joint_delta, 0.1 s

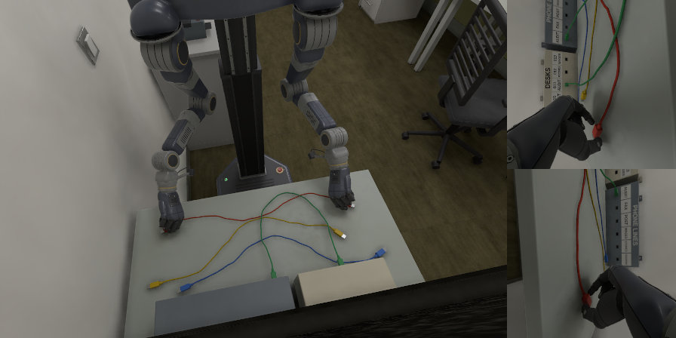R joints 21 -18 5 106 23 -39 -83, 411 -351 14, 34 -57 -75, 86 52 0, 9, tips 16 29 124, 16 63 125, 6 44 73, -10 40 65, -21 39 58. L joints 3 -16 8 105 13 -37 -69, 441 286 16, 41 52 -75, -78 62 0, 14, tips 15 -26 124, 15 -67 125, 7 -43 74, -10 -41 66, -22 -39 59. Torso joints 626. Base. Camera 739 -53 812, -53 4 -84, 17 98 -6

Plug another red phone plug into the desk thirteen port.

R499500500497501504498501t499498501i499504501m500500501r500500501l500500501 L499500500496501505499495t500496499i500505499m500500500r500500499l500499500 B500500500
